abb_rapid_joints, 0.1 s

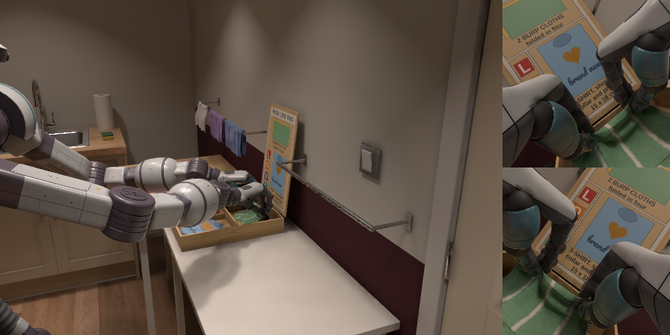R joints 92 4 -92 62 0 -31 82, 930 277 880, 48 27 -83, 73 40 55, 0, tips 21 46 154, 29 67 155, 6 66 154. L joints 50 41 -25 89 19 -31 29, 903 377 884, 56 -2 -83, -83 4 -56, 0, tips 20 -47 154, 28 -66 155, 7 -65 153. Torso joints 476. Base. Camera 693 -1215 1543, 12 94 -31, 99 -13 -1
T_ROB_R: MoveAbsJ [92.3,3.5,-91.8,62.0,-0.2,-31.2,81.8], vmax, fine, tool0;
T_ROB_R: g_MoveTo 0.1;
T_ROB_R: Set_thumb [20.9,45.7,153.5];
T_ROB_R: Set_index [29.2,66.6,155.5];
T_ROB_R: Set_middle [5.6,66.0,154.3];
T_ROB_L: MoveAbsJ [50.1,41.2,-24.6,88.6,19.1,-31.2,28.8], vmax, fine, tool0;
T_ROB_L: g_MoveTo 0.0;
T_ROB_L: Set_thumb [20.5,-46.8,153.6];
T_ROB_L: Set_index [27.6,-65.6,155.4];
T_ROB_L: Set_middle [6.7,-64.5,153.1];
Set_torso [475.7];
Set_base [0.0,0.0,0.0];

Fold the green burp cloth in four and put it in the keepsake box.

T_ROB_R: MoveAbsJ [91.9,2.5,-91.7,59.2,-2.7,-29.4,83.8], vmax, fine, tool0;
T_ROB_R: g_MoveTo 0.0;
T_ROB_R: Set_thumb [24.6,75.3,141.9];
T_ROB_R: Set_index [28.3,45.9,146.3];
T_ROB_R: Set_middle [6.8,56.9,150.2];
T_ROB_L: MoveAbsJ [51.0,40.6,-25.1,86.5,19.1,-29.5,28.1], vmax, fine, tool0;
T_ROB_L: Set_thumb [25.2,-76.8,140.9];
T_ROB_L: Set_index [28.8,-42.9,145.6];
T_ROB_L: Set_middle [6.8,-58.4,150.1];
